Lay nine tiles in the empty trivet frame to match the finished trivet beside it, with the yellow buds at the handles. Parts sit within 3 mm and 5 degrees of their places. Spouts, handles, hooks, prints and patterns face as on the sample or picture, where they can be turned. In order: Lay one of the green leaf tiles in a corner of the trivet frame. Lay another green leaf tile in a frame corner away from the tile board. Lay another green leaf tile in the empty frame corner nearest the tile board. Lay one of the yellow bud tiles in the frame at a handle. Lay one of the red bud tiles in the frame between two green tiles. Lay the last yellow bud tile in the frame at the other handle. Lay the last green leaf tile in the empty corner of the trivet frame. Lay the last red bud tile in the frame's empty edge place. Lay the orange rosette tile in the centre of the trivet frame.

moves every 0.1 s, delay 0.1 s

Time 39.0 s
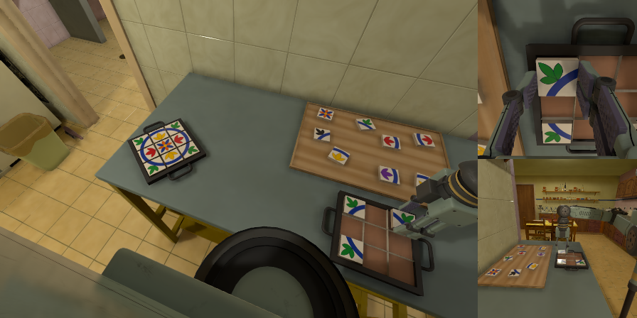C555 R599618288500600500463500407047e585567199 E520555

R500504500499500500511
R500503500
hold
hold
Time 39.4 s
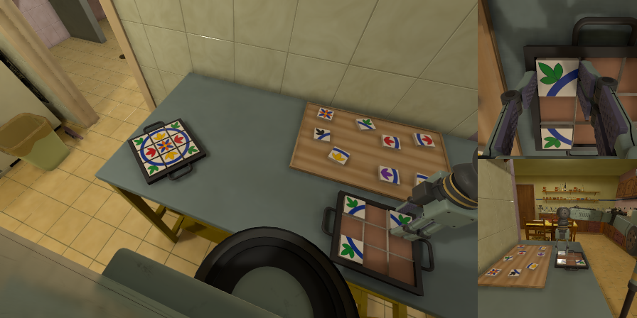C555 R599620288500600500463500407050e585567200 E520555

hold
hold
R500492500
R500485501
R498480505500501500500
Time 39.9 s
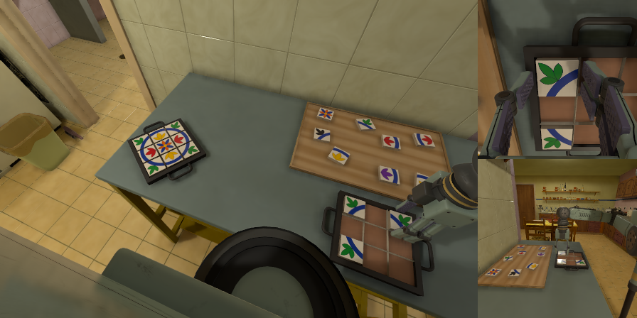C555 R599620288500600499463500407058e585567200 E520555

R494481513500502501500e505487511
R487484528500505501500e511484524
R481487543500507500500e517484539
R476493553500509500500e519485550
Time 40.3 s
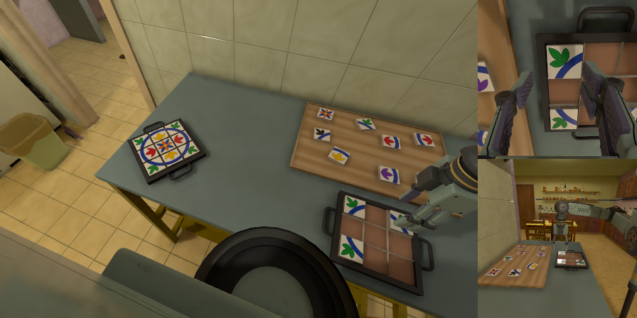C555 R597612294500600500460500408058e587562205 E520555

R474497556500509500500
R473500557501510500500
R473502559501510500500
R476505555500509500500e507494557
